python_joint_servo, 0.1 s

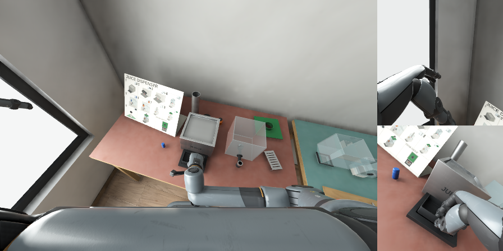R joints 16 32 -84 107 -22 -82 111, 360 -18 44, 8 8 -99, 96 -27 5, 0, tips 17 40 123, 24 54 125, 6 54 124, -14 43 57. L joints 169 21 112 144 -61 -55 -88, 374 460 534, 75 -7 -66, -42 -82 -38, 96, tips 17 13 122, 29 -106 123, 6 -107 125, -18 -107 121. Torso joints 746. Base. Head 0 55. Camera 122 0 750, 57 0 -82, 0 -100 0
right.servo_j([0.276, 0.563, -1.474, 1.864, -0.386, -1.432, 1.929])
right.gripper.move(0.000)
right.move_thumb(0.017, 0.040, 0.123)
right.move_index(0.024, 0.054, 0.125)
right.move_middle(0.006, 0.054, 0.124)
right.move_ring(-0.014, 0.043, 0.057)
left.servo_j([2.953, 0.363, 1.956, 2.510, -1.058, -0.958, -1.540])
left.gripper.move(0.096)
left.move_thumb(0.017, 0.013, 0.122)
left.move_index(0.029, -0.106, 0.123)
left.move_middle(0.006, -0.107, 0.125)
left.move_ring(-0.018, -0.107, 0.121)
torso.move(0.746)
base.move(0.000, 0.000, 0.000)
head.move(0.002, 0.958)

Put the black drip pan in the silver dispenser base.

right.servo_j([0.270, 0.548, -1.498, 1.823, -0.447, -1.435, 1.960])
right.move_thumb(0.021, 0.063, 0.113)
right.move_index(0.023, 0.039, 0.118)
right.move_middle(0.006, 0.043, 0.118)
right.move_ring(-0.013, 0.043, 0.057)
